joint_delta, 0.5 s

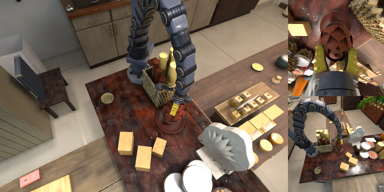R joints 43 11 5 27 -14 13 -27, 265 -273 1088, 0 0 -100, 18 98 0, 56. Camera 226 -633 1666, -17 53 -83, 96 29 0

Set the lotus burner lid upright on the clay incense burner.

R504503499503499493500491
